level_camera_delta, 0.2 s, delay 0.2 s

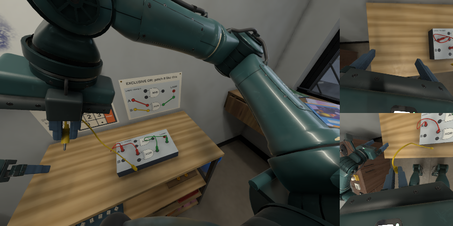R -192 150 151, -49 87 0, 76 42 50, 10. L -429 329 168, -7 87 49, 99 0 13, 110. Base. Camera 1290, 0 58 81, 100 0 0

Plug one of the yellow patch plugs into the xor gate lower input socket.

R425541521544484506490 L500500500 B500500500
